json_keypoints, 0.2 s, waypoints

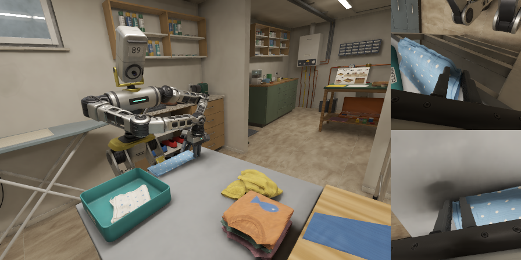R 389 143 14, -10 -5 -99, 1 -100 5, 17. L 282 141 2, 6 -64 -77, 7 77 -64, 24. Base. Camera 1044 -481 460, -69 66 -31, 71 70 -7
{"right": {"points": [400.9, 149.1, 133.0, 388.5, 161.1, 12.9, 389.0, 124.4, 14.8]}, "left": {"points": [274.5, 218.3, 93.4, 283.0, 158.0, -12.3, 280.0, 124.6, 15.5]}, "base": [0.0, 0.0, 0.000]}

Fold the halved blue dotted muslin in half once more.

{"right": {"points": [401.7, 146.2, 130.9, 389.3, 152.7, 10.7, 389.7, 121.3, 13.1]}, "left": {"points": [275.3, 218.5, 94.5, 283.7, 157.3, -10.3, 281.0, 126.1, 15.5]}, "base": [0.0, 0.1, 0.000]}
